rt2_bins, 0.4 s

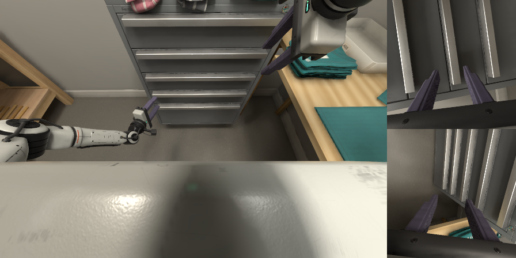R 466 -201 930, 50 -2 -87, 87 -4 50, 59. L 616 216 562, 94 -27 -21, -22 0 -98, 52. Base. Head 0 62. Camera 134 0 1147, 47 0 -88, 0 -100 0

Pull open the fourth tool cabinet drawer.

0 128 128 128 128 128 128 137 150 126 118 127 122 128 152 128 128 128 128 128
